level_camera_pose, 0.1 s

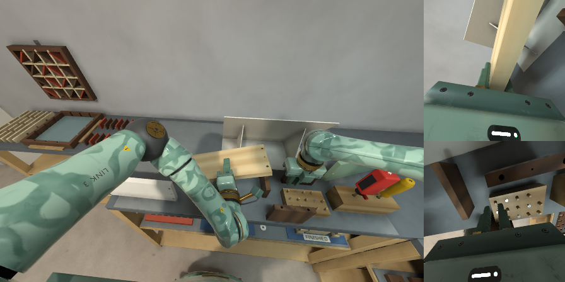R 303 517 287, 1 100 0, 100 -1 -9, 17. L 56 445 318, 5 12 99, 26 96 -13, 18. Base. Head 5 46. Camera 625, 0 72 70, 100 0 0
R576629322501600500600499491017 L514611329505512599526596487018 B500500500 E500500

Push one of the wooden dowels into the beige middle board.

L518617332506505600506600494000
